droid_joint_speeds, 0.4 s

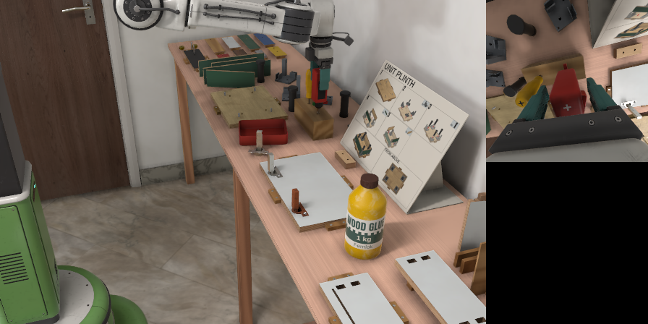R joints 14 79 -99 83 79 -80 -106, 893 223 168, 1 0 -100, -5 -100 0, 74. Torso joints 553. Camera 204 -1327 864, 23 83 -51, 96 -28 -3

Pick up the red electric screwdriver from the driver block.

[-0.02, -0.09, -0.04, -0.08, -0.07, 0.06, -0.03, 0.21, 0.000]
